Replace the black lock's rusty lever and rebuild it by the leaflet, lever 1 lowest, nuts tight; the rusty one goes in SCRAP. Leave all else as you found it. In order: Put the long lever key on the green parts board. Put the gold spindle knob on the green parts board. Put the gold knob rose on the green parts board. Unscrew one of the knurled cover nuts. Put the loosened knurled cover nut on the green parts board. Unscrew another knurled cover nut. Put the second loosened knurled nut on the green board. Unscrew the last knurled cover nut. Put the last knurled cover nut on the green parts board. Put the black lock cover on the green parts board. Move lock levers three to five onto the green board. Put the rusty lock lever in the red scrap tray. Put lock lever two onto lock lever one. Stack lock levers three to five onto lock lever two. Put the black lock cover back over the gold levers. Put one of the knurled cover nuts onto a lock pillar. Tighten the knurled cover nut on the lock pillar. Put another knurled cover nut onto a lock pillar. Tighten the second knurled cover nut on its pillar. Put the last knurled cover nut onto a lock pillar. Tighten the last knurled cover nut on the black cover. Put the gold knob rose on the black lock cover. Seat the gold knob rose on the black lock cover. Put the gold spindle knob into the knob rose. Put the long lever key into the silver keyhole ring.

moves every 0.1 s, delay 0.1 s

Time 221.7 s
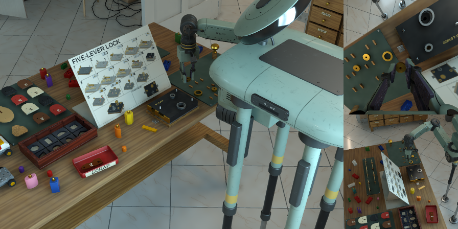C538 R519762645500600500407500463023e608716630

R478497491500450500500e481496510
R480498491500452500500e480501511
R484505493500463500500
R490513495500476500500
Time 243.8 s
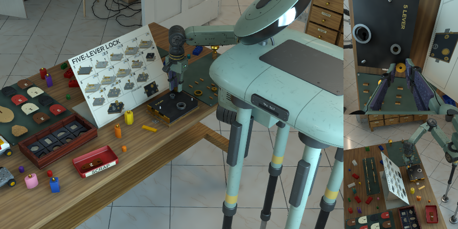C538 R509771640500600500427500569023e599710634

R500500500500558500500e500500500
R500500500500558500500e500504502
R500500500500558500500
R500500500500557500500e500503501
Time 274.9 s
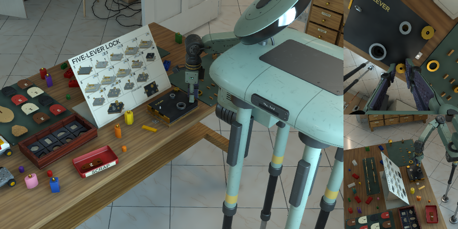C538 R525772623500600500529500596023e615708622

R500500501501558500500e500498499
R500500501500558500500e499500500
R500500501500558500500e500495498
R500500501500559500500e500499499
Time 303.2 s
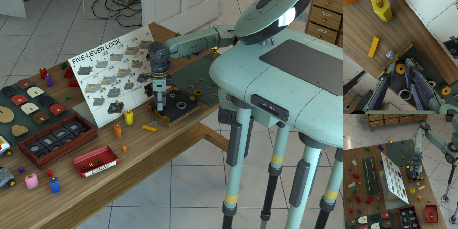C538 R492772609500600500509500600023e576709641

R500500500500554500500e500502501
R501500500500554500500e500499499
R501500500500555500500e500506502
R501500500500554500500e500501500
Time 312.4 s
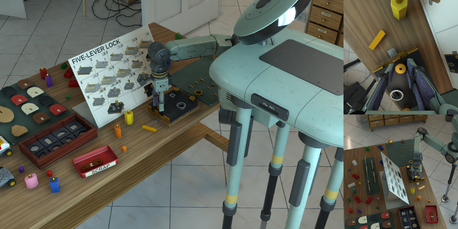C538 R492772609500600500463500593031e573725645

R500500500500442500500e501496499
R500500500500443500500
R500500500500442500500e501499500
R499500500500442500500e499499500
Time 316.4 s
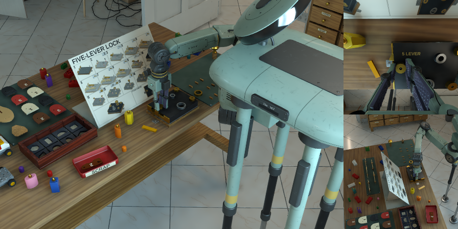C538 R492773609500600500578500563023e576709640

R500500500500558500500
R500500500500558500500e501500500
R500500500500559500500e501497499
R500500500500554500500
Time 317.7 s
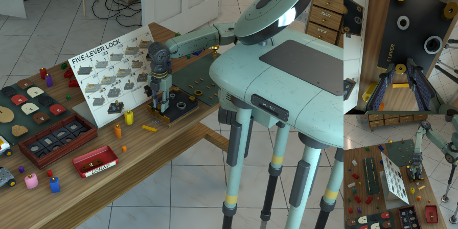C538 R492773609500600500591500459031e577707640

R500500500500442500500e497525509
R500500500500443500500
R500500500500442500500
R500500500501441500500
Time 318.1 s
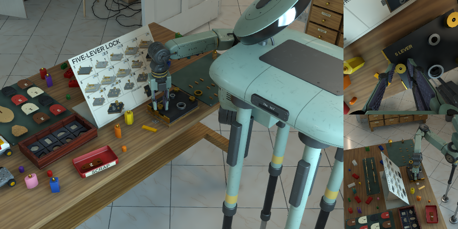C538 R492773609500600499593500537031e575716643

R500500500500443500500
R500500500500443500500
R500500500500442500500e499508502
R500501500500441500500e500504501
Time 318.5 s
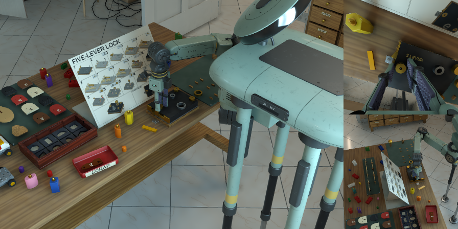C538 R492772609500600500525500597031e574725645

R500500500500442500500e500504501
R500500500500443500500e501496499
R500500500500442500500
R500500500500442500500e500500500
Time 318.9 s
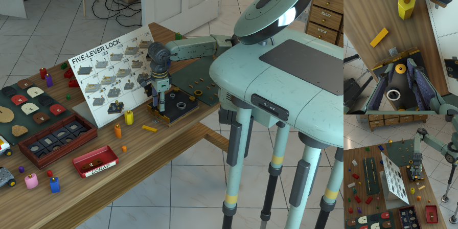C538 R492773609500600500454500589031e574725645

R500500500500441500500e500500500
R500500500500441500500
R500500500500441500500e499497499
R500500500500443500500
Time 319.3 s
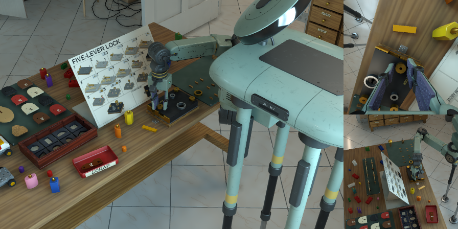C538 R492772609500600500403500525031e573726645

R500500500500442500500e499500500
R500500500500441500500e500496499
R500500500500442500500
R501500500500441500500e502500500
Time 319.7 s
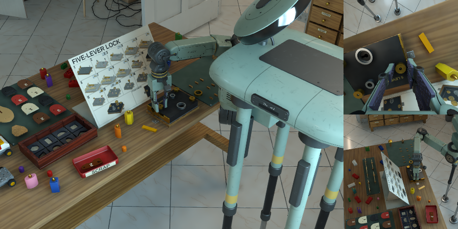C538 R492773609500600500416500446031e573725645

R500501500500442500500e501499500
R500500500500442500500
R500500500500445500500
R499500500500465500500
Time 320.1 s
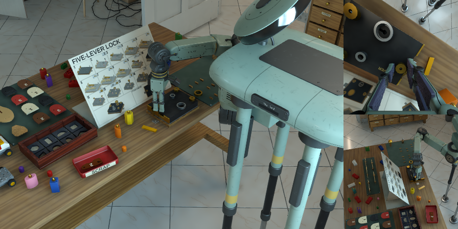C538 R492772609500600500484500401031e573726645

hold
hold
R500500500500500500500
hold
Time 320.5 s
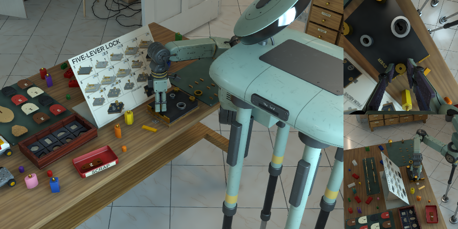C538 R492773609500600500515500401031e572729646

hold
R500500500500501500483
R500500500500506500500
R501500500500525500500
R501500500500545500500
R501500500500556500500
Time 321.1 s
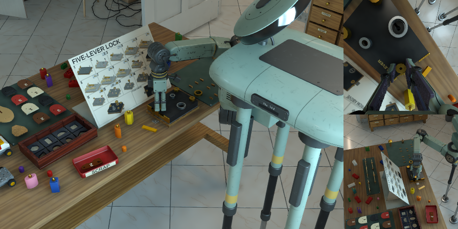C538 R492773609500600500501500400023e573728646

R500500500500558500500e505477495
R500500499500559500500
R500500499500557500500
R500500499500559500500
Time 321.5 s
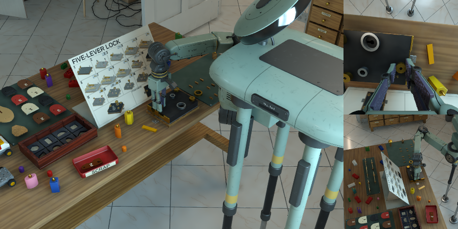C538 R492773609500600500428500430023e575719644

R500500499500558500500
R500500499500558500500
R500500499500559500500e501486495
R499500499500559500500e499492497
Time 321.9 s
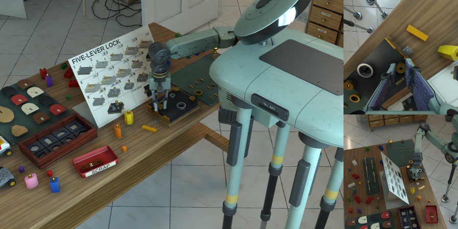C538 R492773609500600500400500506022e576710641

R499500500500557500500e501501501
R499500500500558500500e500501501
R499500500500558500500e500504502
R499500500500558500500e501501501
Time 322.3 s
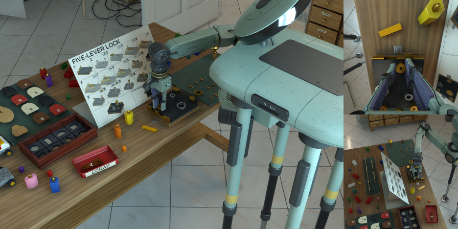C538 R492773609500600500438500578022e576709640

R499500500500559500500e501496499
R499500500500560500500e500499500
R499500500500559500500e500499500
R499500501500558500500e500503501
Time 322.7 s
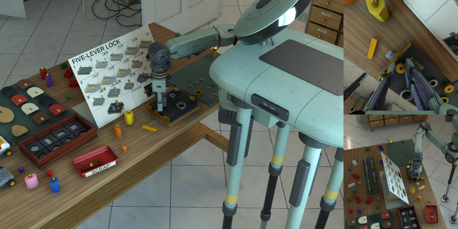C538 R492773609500600500516500599022e576708640

R499500501500557500500e501500500
R500500501500558500500e500503501
R500500501500558500500e501495498
R500500501500558500500e500501500
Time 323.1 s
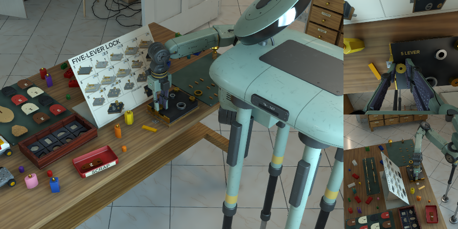C538 R492773609500600500584500554022e576709641

R500500501501559500500e500498499
R500500501501558500500e501504502
R500500501500554500500e500500500
R500500501500535500500
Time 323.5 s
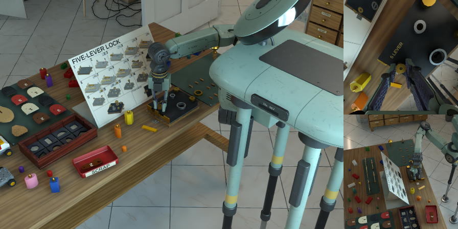C538 R492773609500600500597500475022e576709640

hold
hold
hold
R501500500500499500510
R501500500500494500509
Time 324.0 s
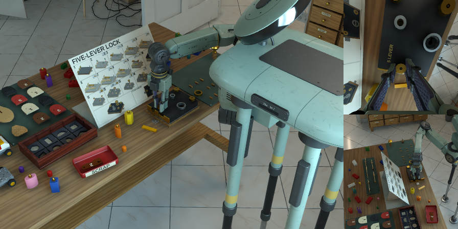C538 R492773609500600500584500446022e576708640

R501500500500475500500
R501500500500455500500
R501500500500444500500e497524508
R500499500500441500500
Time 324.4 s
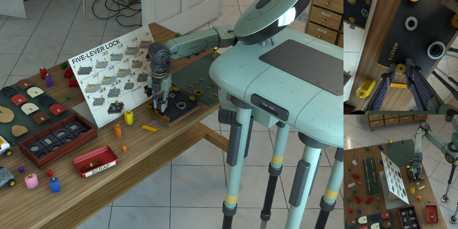C538 R492773609500600500597500476025e576711641

R500500500500442500500
R499500500501443500500
R500500500500441500500e495522505
R500500500500441500500
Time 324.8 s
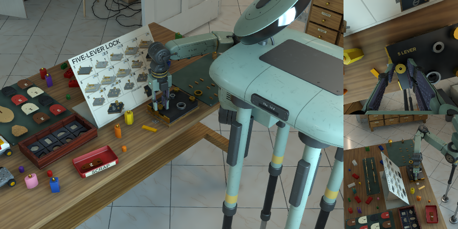C538 R492773609500600500583500555031e575720644

R500500500500442500500e499505501
R500500500500442500500e500499500
R500500500500443500500e498501500
R500501500500442500500e501499500
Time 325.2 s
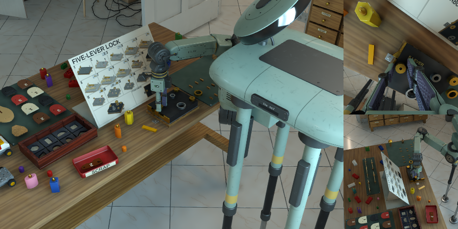C538 R492773609500600500514500599031e574724645

R500501500500442500500
R501500500500442500500e500498499
R500500500500442500500e500496499
R500500500500442500500
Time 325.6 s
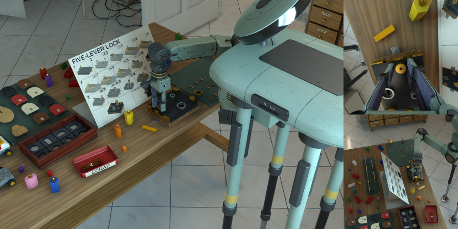C538 R492773609500600500437500577031e574725645

R500500500500443500500e501499500
R500500500500441500500e500500500
R500499500500442500500e498501500
R500500500500442500500e501499500
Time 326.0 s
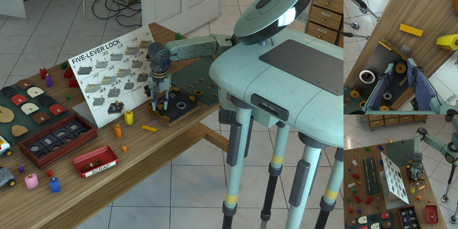C538 R492773609500600500400500505031e574725645

R500500500500442500500
R500500500500441500500e501499500
R499500500500441500500e501498500
R500500500500443500500
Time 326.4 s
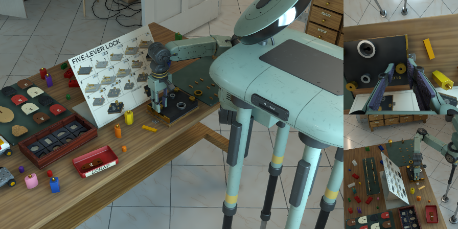C538 R492773609500600500437500422031e574725645

R500500500500443500500
R500501500500445500500
R500500500500464500500
hold
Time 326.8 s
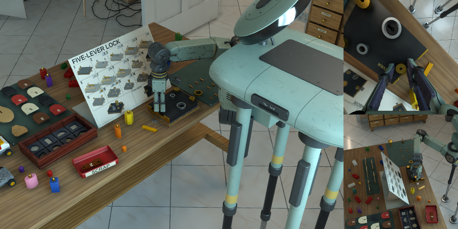C538 R492773609500600500503500400031e572730646

hold
hold
R500500500500501500483
R500500500500506500500
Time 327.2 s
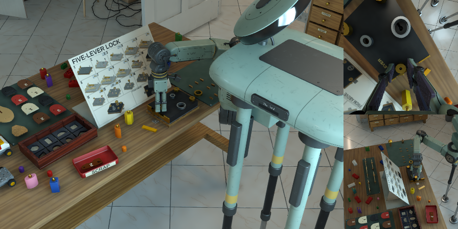C538 R492773609500600500515500401031e572731646

R500500500500525500500
R500500500500545500500
R500500499500556500500e505478496
R500500499500558500500
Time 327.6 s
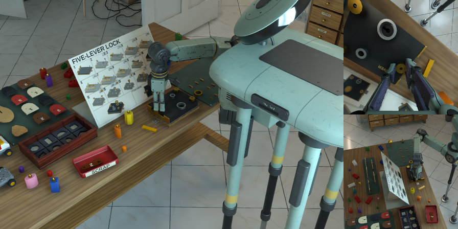C538 R492773609500600500472500404023e573728646

R500500499500558500500
R500500499500557500500
R500500499500557500500
R500500499500558500500
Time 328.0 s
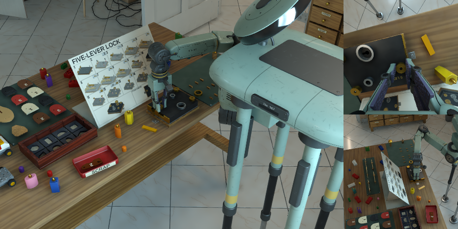C538 R492773609500600500410500456023e575719644

R499500500500558500500
R499500500500559500500
R499500500500558500500e502487496
R499500500500557500500e501494498
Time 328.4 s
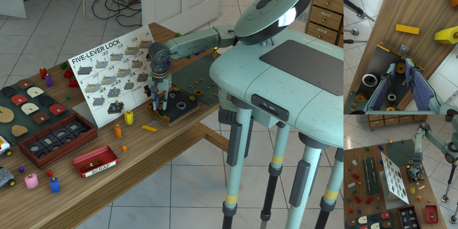C538 R492773609500600500407500537023e576710641

R499500500500558500500e500501501
R499500500500559500500e500501501
R499500500500559500500e500504502
R499500500500557500500e499500500
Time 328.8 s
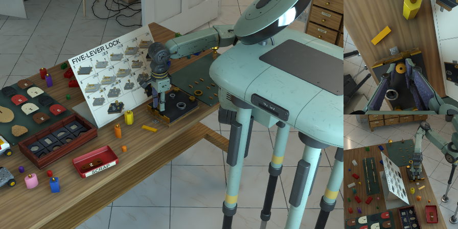C538 R492773609500600500465500594023e576709640

R499500501500559500500e501496499
R500500501500559500500e500500500
R500500501500559500500e501500500
R500500501500559500500e500504501
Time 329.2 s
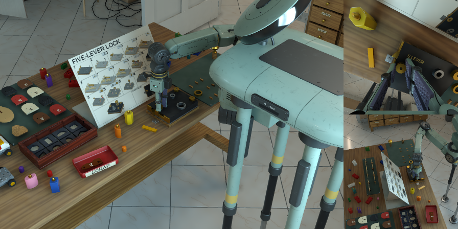C538 R492773609500600500545500589023e576708640

R500500501500559500500e501501500
R500500500500559500500e500503501
R501500499500558500500e501495498
R500500499500558500500e499500500
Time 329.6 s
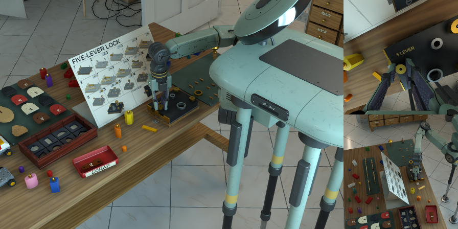C538 R492773609500600500596500527023e577709641

R500500499500560500500e500497499
R500500500500557500500
R501500500500537500500
hold
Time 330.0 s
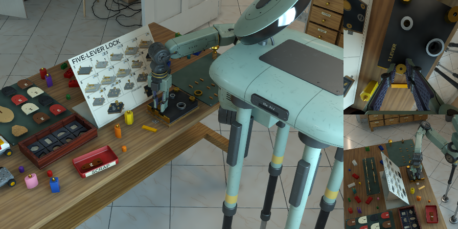C538 R492773609500600500587501451023e577707640

hold
R500500499499501500500
R500500499499503500500
R500500499499514500500
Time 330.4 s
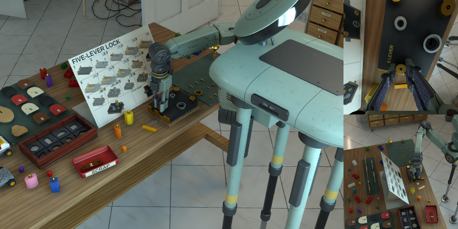C538 R492773609500600500584500446022e577705639

R500500499500524500500
R499500499500520500500
hold
hold
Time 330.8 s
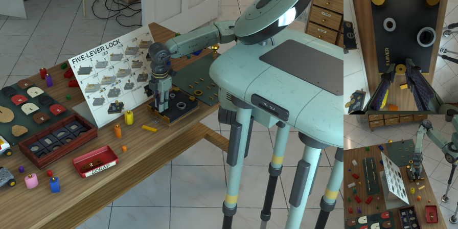C538 R492773609500600501570500429023e577702638

hold
R500499500499500500529
hold
R500499500500500500500
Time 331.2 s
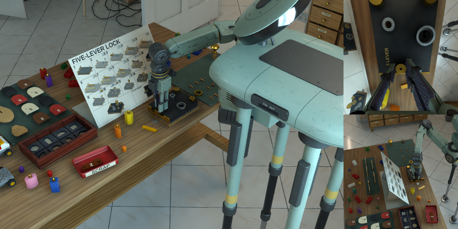C538 R492773609500600500569500428026e577702638

hold
hold
hold
hold
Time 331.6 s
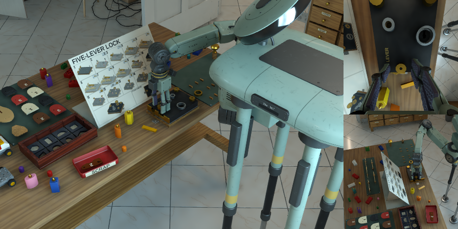C538 R492773609500600500569500428052e577702637

hold
R500496500e500506503
R500488500e500512505
R502481501e503511504
R505476503e506502499
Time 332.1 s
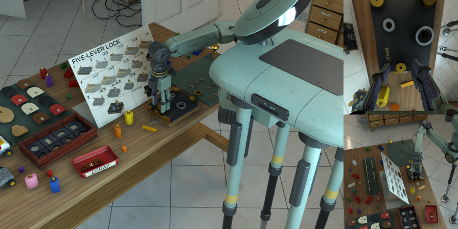C538 R492771609500600500569500428052e577704639

R511479509
R518488517
R527497525
R536503533500499500500
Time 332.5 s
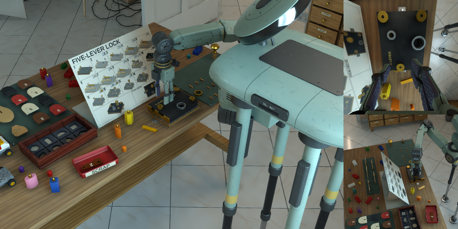C538 R496763613500600500569500428052e583705637

R543506538
R546508541500499499500
R546508541500499499500e544513479
R544508540
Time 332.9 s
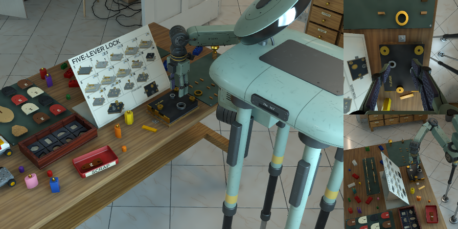C538 R512765628500600500570500428052e603711632

R540507536
R535508530501499499500
R525512522
R515520514
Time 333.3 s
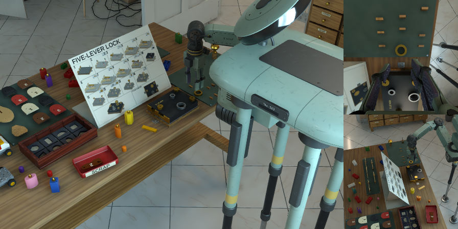C538 R529768643500600500571500429052e617716624

R507526508
R503528503
R501524500500500500500
R500517499
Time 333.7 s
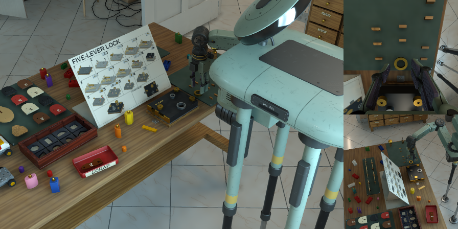C538 R533778648500600500571500430052e620721623

R500510500
hold
hold
hold
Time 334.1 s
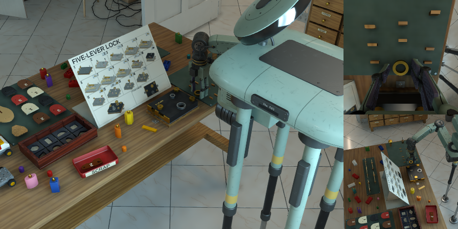C538 R533782648500600500571500430052e620724623

R500500500500500500468
hold
hold
hold
hold
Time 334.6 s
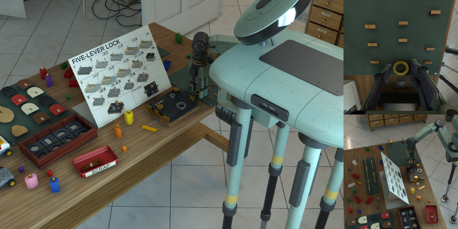C538 R533782648500600500571500430041e620724623

hold
hold
hold
hold
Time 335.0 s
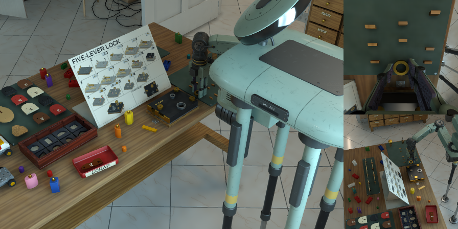C538 R533782648500600500571500430035e620724623

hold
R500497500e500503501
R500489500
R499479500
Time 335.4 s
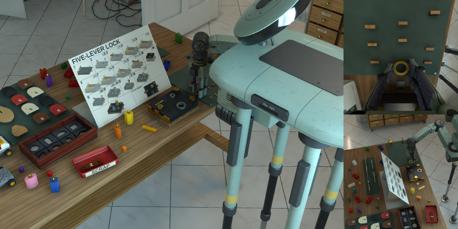C538 R533782647500600500571500430035e620724624

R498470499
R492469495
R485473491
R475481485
